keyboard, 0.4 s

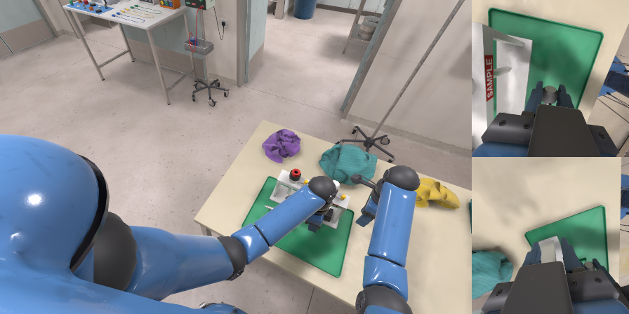R 432 722 337, 0 100 0, -62 0 -79, 42. L 277 773 334, 15 99 -3, -46 4 -89, 30. Base. Camera 867, 0 77 64, 100 0 0

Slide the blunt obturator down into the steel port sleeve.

L> a1 r71 w7 k5 q2 l15 x30
